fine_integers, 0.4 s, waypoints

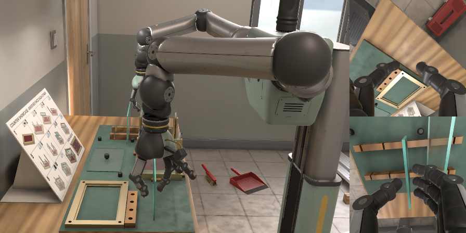R 499 -457 156, -1 0 -100, 100 0 -1, 16, tips 0 -18 145, 23 16 146, 0 15 147, -23 16 147. L 457 385 219, 0 -1 -100, 82 57 0, 26, tips 0 23 145, 23 -102 129, 0 -21 146, -23 -99 132. Base. Camera 476 1161 656, -7 -95 -32, -100 6 5
49866,-45661,15575,-22219,-22130,106,1578,0,-1799,14454,2303,1566,14643,0,1550,14673,-2303,1623,14658,45722,38472,21884,14562,27774,-65,2572,0,2278,14466,2303,-10234,12913,0,-2064,14631,-2303,-9927,13212,0,0,0

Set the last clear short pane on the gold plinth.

49790,-45754,12886,-22235,-22118,91,1593,0,-1902,14518,2303,1598,14640,0,1594,14675,-2303,1632,14653,45723,38445,21872,14559,27774,-77,2573,0,2244,14458,2303,-10198,12933,0,-2156,14630,-2303,-10322,12836,3,9,2
